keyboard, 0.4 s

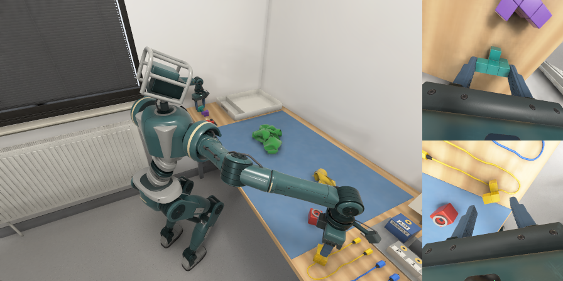R 336 670 342, 0 100 -1, -50 -1 -87, 61. L -120 743 1481, 0 100 0, -80 0 -60, 56. Base. Camera 777, -3 59 81, 100 5 0

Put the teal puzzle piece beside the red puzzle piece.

L> r10 s2 q1 x11
